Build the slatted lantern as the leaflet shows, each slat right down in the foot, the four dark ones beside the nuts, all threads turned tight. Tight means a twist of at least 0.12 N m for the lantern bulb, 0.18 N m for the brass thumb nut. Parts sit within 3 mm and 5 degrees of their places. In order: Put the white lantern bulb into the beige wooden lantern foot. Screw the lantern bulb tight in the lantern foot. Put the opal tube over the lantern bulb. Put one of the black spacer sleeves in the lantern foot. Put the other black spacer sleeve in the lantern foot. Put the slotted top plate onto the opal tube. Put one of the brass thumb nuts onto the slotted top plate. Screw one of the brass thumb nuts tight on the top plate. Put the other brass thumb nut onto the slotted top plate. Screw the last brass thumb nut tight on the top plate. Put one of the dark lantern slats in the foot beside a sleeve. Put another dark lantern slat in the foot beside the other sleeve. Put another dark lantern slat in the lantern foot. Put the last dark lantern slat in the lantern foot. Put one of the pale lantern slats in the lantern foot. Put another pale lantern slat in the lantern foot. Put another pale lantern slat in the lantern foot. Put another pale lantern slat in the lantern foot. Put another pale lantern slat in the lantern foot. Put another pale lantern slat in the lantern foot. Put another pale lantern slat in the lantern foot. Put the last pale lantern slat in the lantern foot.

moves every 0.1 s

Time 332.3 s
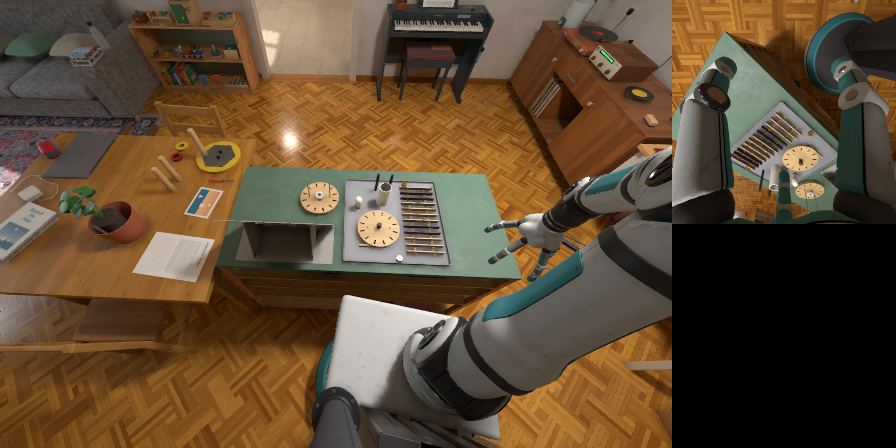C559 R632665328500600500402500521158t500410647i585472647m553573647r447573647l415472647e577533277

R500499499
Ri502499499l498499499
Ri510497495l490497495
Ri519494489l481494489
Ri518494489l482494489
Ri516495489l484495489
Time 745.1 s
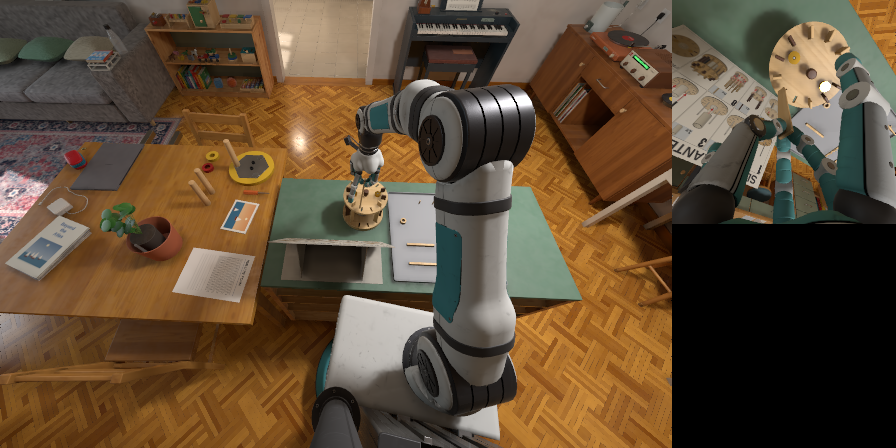C559 R524666394504600500596497472003t500491646i589471645m506507647r494508647l411471645e539548310

R503502497500500498500t498513492
R503503497t498513492
R502504498t498513492
R501505498t498513492
R501504498t498513492
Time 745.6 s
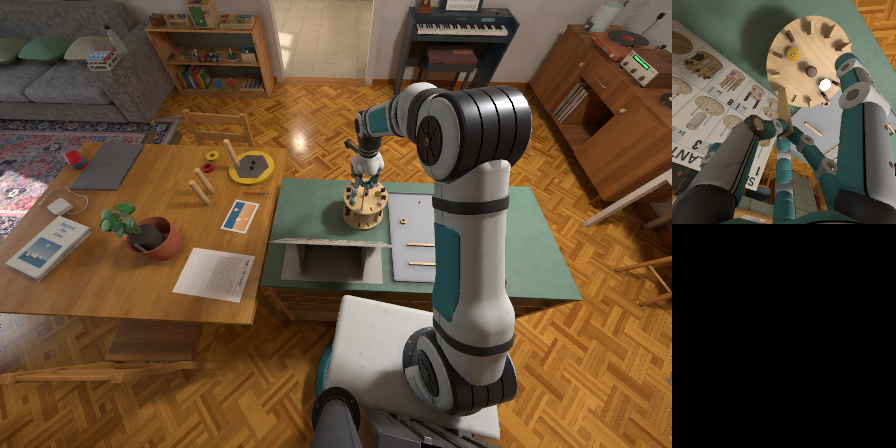C559 R525669393505600500596495472003t500491646i589471645m506507647r494508647l411471645e538549310

R501504499t498513492m495486491
R501504499t498513492
R501504499t498513492
R501504498t498513492
R501503498501500500500t498513492
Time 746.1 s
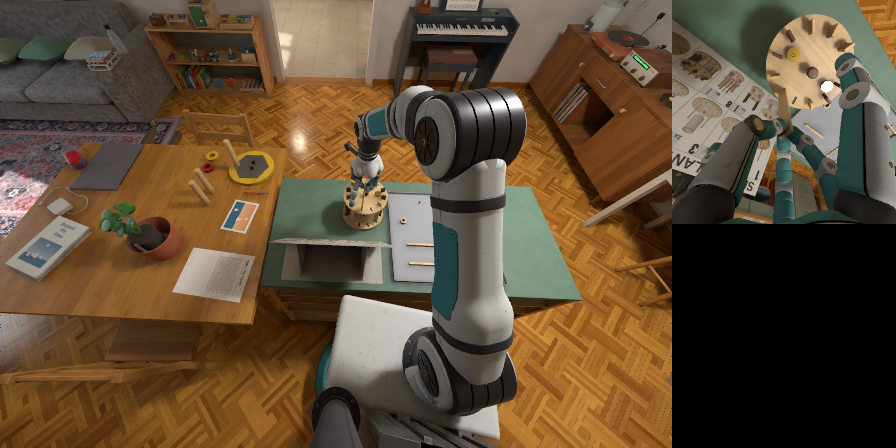C559 R525672394505600500596495472003t500491646i589471645m506507647r494508647l411471645e538550312

R500502499t498513492
R500500499t498513492m496487492
Rt498513492
Rt499513492
Rt499513492r508489491
Rt499513492
R501506498t499513492
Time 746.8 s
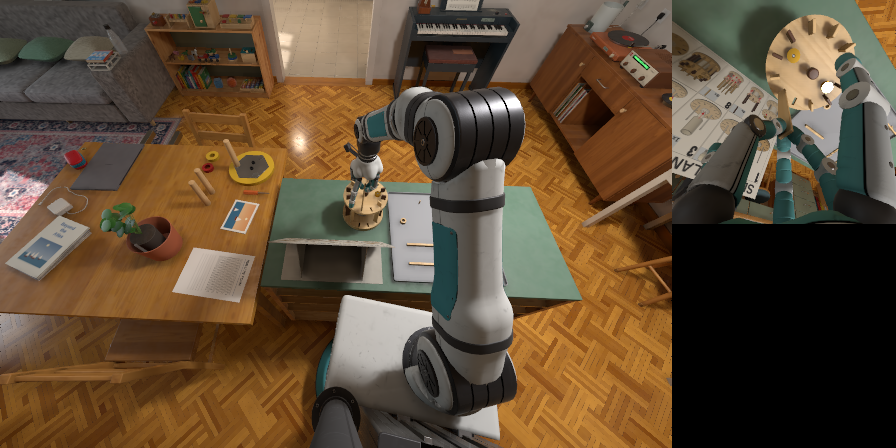C559 R525672394506600501596495472003t500491646i589471645m506507647r494508647l411471645e538550312

R502516498t499513492
R502528499t499513492
R501535500t499513492
R501538499t499513492
R501537498t499513492
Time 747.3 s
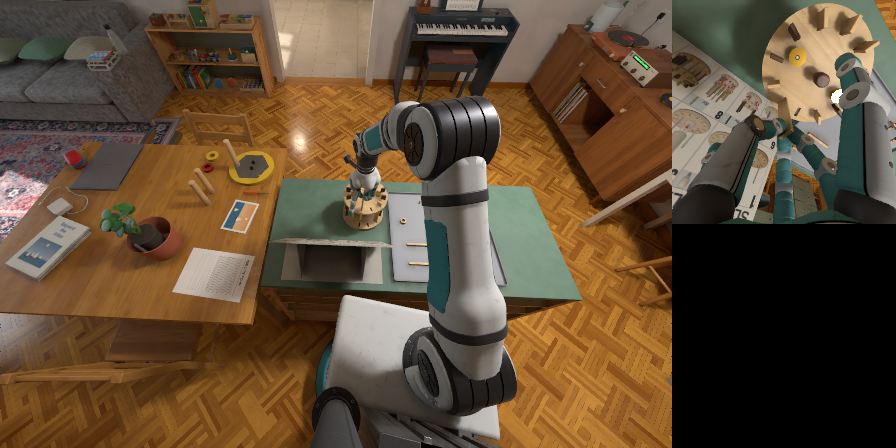C559 R525688394506600501596495472003t500491646i589471645m506507647r494508647l411471645e537557318

R501531498t499513492m496486492
R501524498
R501516499
R501511499
R501508499
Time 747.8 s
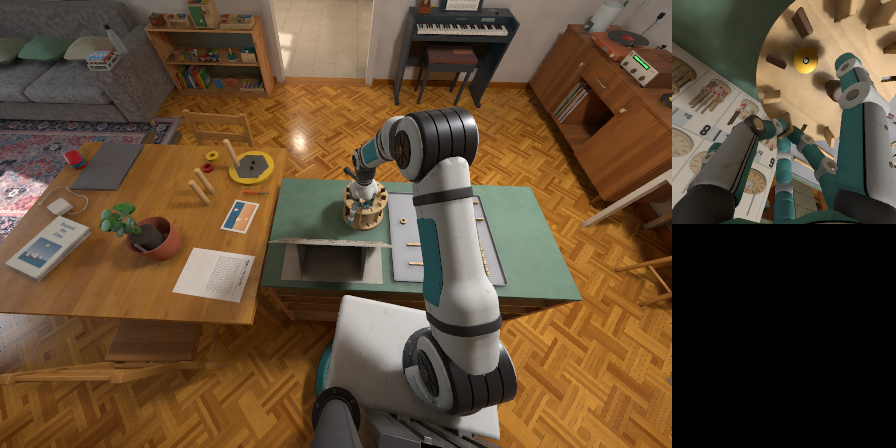C559 R525700393506600501596495472003t500491646i589471645m506507647r494508647l411471645e536564324

R501508498
R501507498
R501508498
hold
R500505498t499513492m496487492r506489493
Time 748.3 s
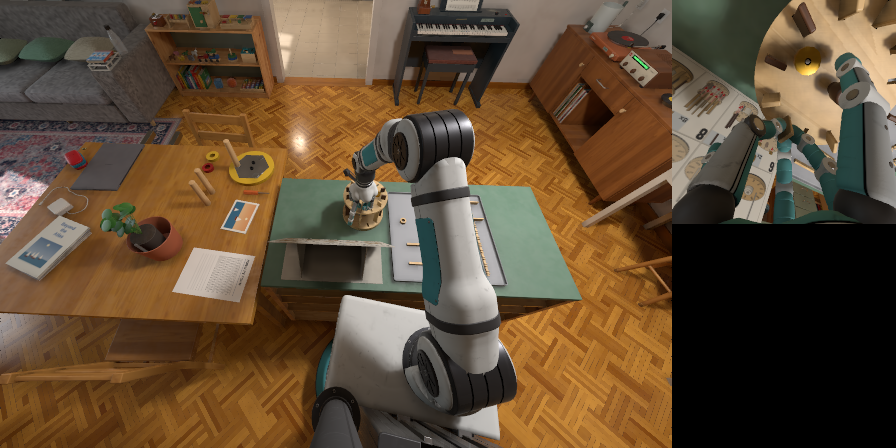C559 R525703394505600501596495472003t500491646i589471645m507506647r495507646l411471645e536565325

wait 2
R501502498
R501500498
R501498498
R500495498m495487492r505489494
R500494499
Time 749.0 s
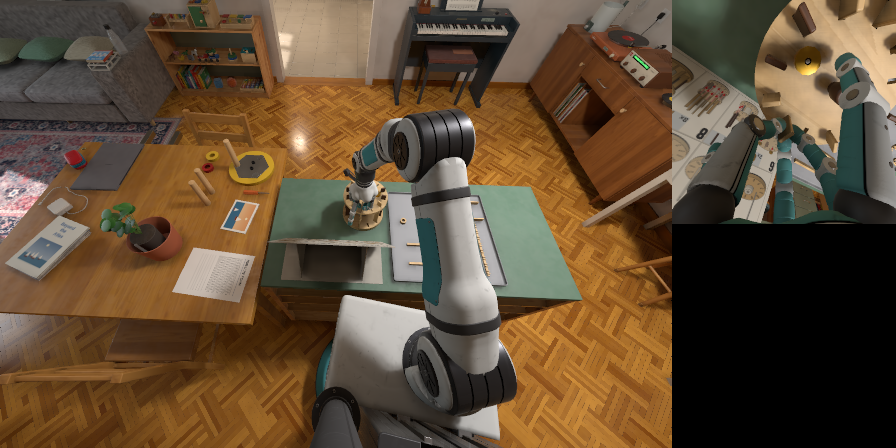C559 R525702393506600501596495472003t500490646i589471645m508506647r495507646l411471645e536565324

hold
R501497498
hold
R501498499
hold
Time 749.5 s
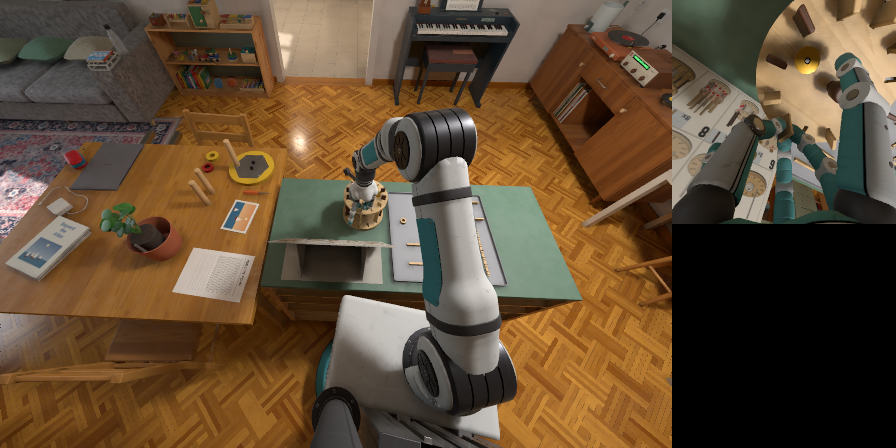C559 R525701393506600501596495472003t500490646i589471645m508506647r495507646l411471645e536564324

hold
hold
R501499498501500501500r504489493
R502499498501500502500
R502498498501500502500
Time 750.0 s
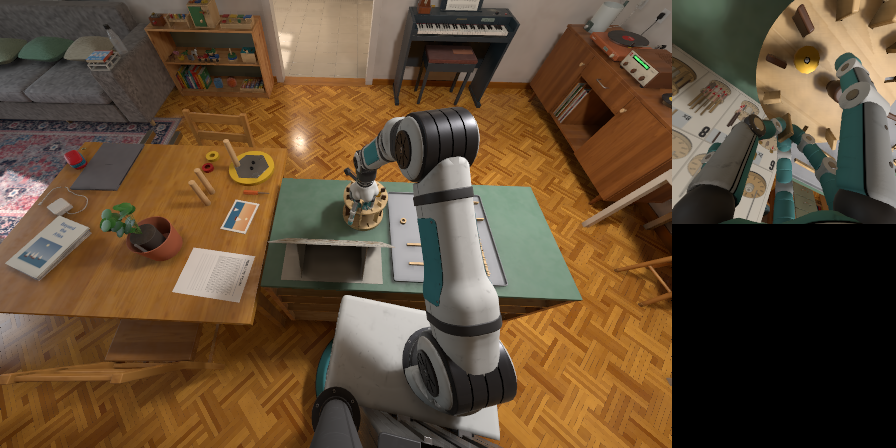C559 R526701393504600502596497472003t500490646i589471645m508506647r495507646l411471645e536564324

R502499498501500502500
hold
Rt501514491r503489494
hold
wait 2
R501501499
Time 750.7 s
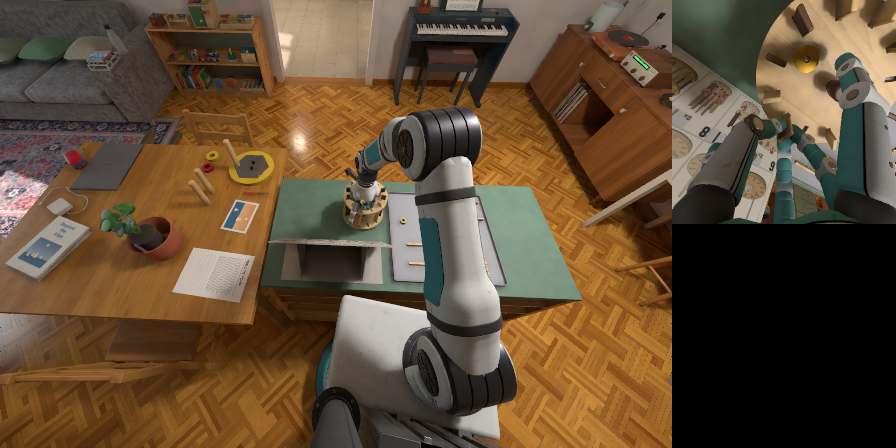C559 R526701393502600502596498472003t500490646i589471645m508506647r495507646l411471645e537563323

R501503499
R501504499
R501504499t501514491r502489494
R501505498t501514491
R501505498501500500500t501514491m494488493
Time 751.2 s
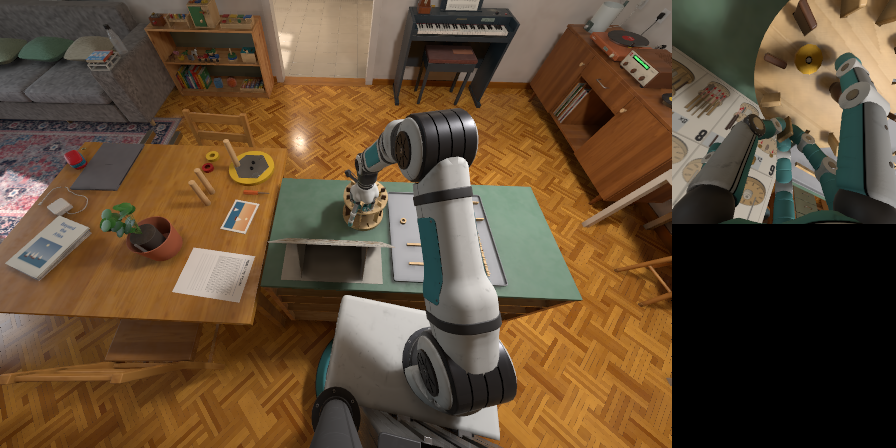C559 R526704393503600502596498472003t500490646i589471645m507506646r495507646l411471645e537565324

R501505499t502514491
R501504499t502515491
R501502499t502515491
Rt502515491
Rt502515491
Rt502515491
Rt502515491r502490494
Rt502515491
R501499499t502515491r501490495
Rt502515491
Rt502515491
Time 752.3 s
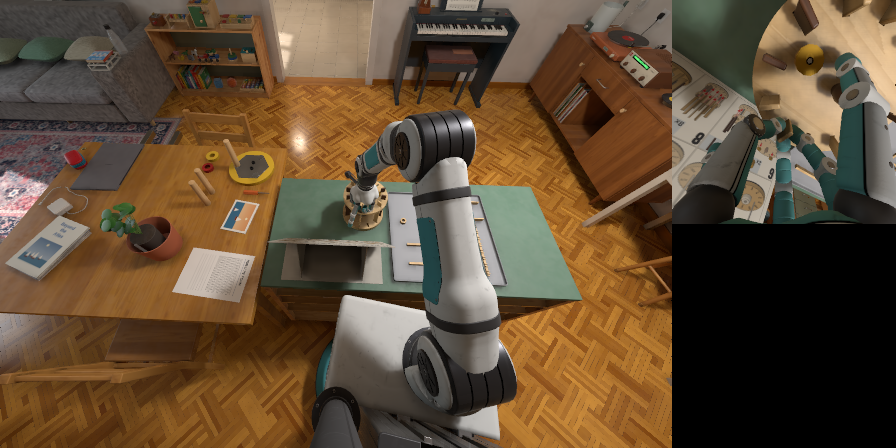C559 R526705393503600503596498472003t500490646i589471645m507506647r494507646l411471645e537566325

Rt502515491
Rt502515491
Rt502515491
Rt502515491
Rt502515491
Rt502511493m496491494r501493496
R501500499t501504498m499497498r500497499
R501501498t500499500m500501500r500501500
hold
Rt500499500m501500500r499501500
Rt500499500m501501500
R500500498t500497500m502502500r498502500
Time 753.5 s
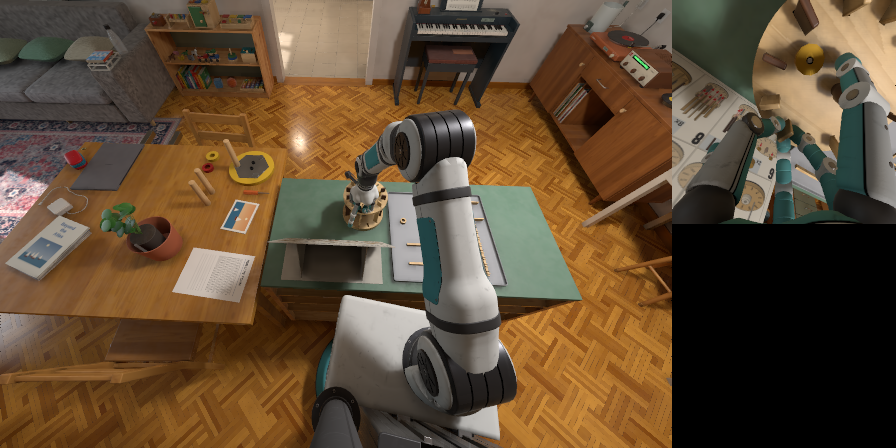C559 R526705393503600503596498472006t500488646i589471645m508507647r493508647l411471645e537566325

R501494499t500495500m503503500r497503500
R502486499m503503500r497503500
R507474499500502500500t500498500i508497496m501503500r498503500l492498496
R514465500500505500500t500501500i513496492r500502500l487496492
R525457502500510500500i517495489m499502500l487496492
